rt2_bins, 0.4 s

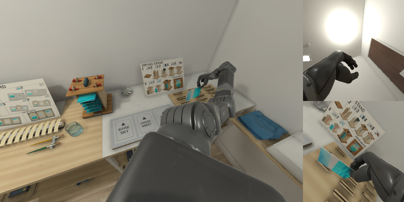R -30 -825 166, -1 0 -100, 86 -50 0, 0, tips 15 40 124, 24 53 125, 6 52 125, -10 42 56, -22 42 51. L 436 534 204, 98 18 0, -3 15 -99, 13, tips 15 -33 124, 24 -61 126, 6 -61 125, -10 -40 66, -22 -39 60. Base. Head -63 46. Camera 26 -69 667, 32 -62 -72, -89 -45 0

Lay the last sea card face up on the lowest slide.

0 127 126 127 128 128 128 255 128 128 128 128 128 128 128 128 128 128 128 128 128 128 128 127 126 129 128 128 128 221 128 128 128 128 128 128 128 128 128 128 128 128 128 128 128 131 139 132 128 128
